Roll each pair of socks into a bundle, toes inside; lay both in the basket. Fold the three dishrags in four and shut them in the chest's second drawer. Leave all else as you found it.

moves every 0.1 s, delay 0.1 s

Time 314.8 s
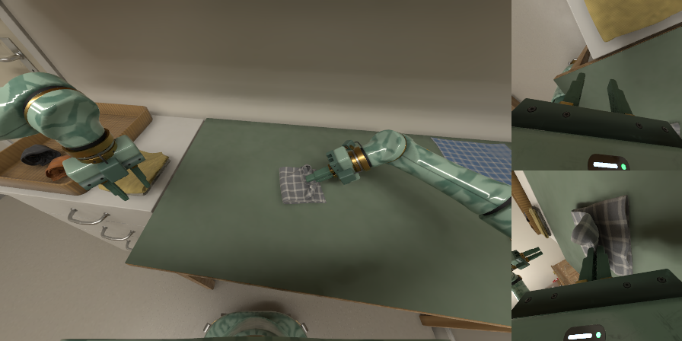C550 R542604330423564501564577499004e622564268 L428585309500600499570501571040e371522264 E500550

R502506498500501499510
R501504499500500500504
R499500499500500500496
R498498500
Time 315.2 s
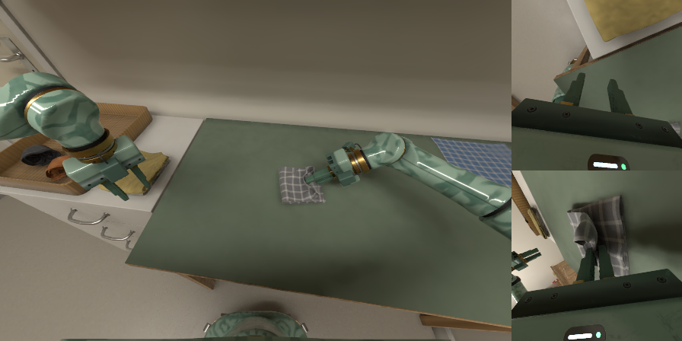C550 R542606330423564501564577498006e622564268 L428585309500600499570501571040e371522264 E500550

R498497500501500500504
R500497499
R503498499500500500500
R504499499
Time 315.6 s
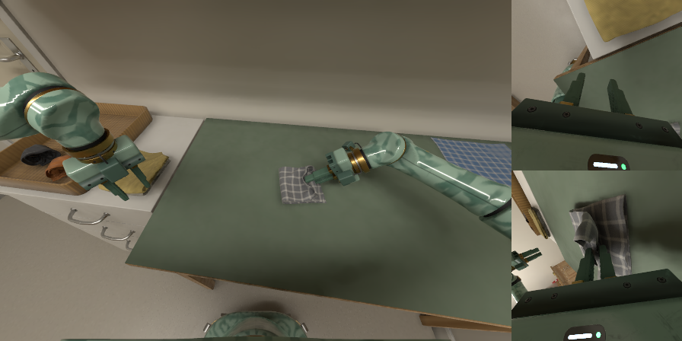C550 R542605330423564502564577499011e622564268 L428585309500600499570501571040e371522264 E500550

R504499500500500500503
R504499500
R505499499
R508499499
